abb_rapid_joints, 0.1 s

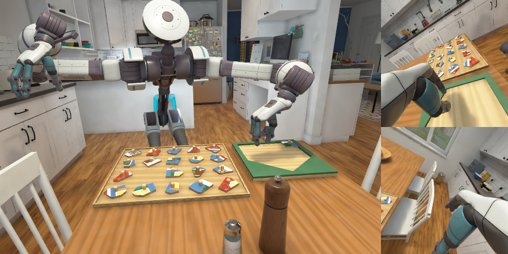R joints 119 99 -56 129 -105 94 -119, 519 -537 313, 0 0 -100, 82 -57 0, 119, tips 21 -14 152, 30 130 154, 6 130 155. L joints 115 54 -79 92 114 -71 -55, 756 222 89, -2 1 -100, -3 100 1, 11, tips 21 -36 153, 23 -80 155, 9 -54 93. Torso joints 291. Base. Camera 1424 -269 407, -91 28 -31, 30 95 -4
T_ROB_R: MoveAbsJ [119.0,99.4,-56.2,129.3,-105.0,93.6,-118.9], vmax, fine, tool0;
T_ROB_R: g_MoveTo 119.0;
T_ROB_R: Set_thumb [21.3,-13.6,151.9];
T_ROB_R: Set_index [29.9,129.6,153.6];
T_ROB_R: Set_middle [5.8,130.3,154.5];
T_ROB_L: MoveAbsJ [115.1,53.5,-79.2,91.7,113.5,-70.7,-54.9], vmax, fine, tool0;
T_ROB_L: g_MoveTo 10.6;
T_ROB_L: Set_thumb [21.3,-36.2,153.0];
T_ROB_L: Set_index [23.3,-80.4,155.0];
T_ROB_L: Set_middle [8.9,-54.1,92.9];
Set_torso [291.0];
Set_base [0.0,0.0,0.0];

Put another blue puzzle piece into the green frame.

T_ROB_R: MoveAbsJ [119.0,99.5,-56.2,129.4,-105.0,93.4,-118.9], vmax, fine, tool0;
T_ROB_R: Set_thumb [21.2,-13.5,151.9];
T_ROB_R: Set_index [30.0,129.5,153.6];
T_ROB_L: MoveAbsJ [116.0,47.3,-80.1,89.4,111.5,-68.5,-51.3], vmax, fine, tool0;
T_ROB_L: g_MoveTo 10.8;
T_ROB_L: Set_thumb [20.9,-36.4,153.1];
T_ROB_L: Set_index [22.9,-80.2,155.0];
T_ROB_L: Set_middle [8.8,-54.2,93.2];
Set_base [0.2,0.0,0.0];
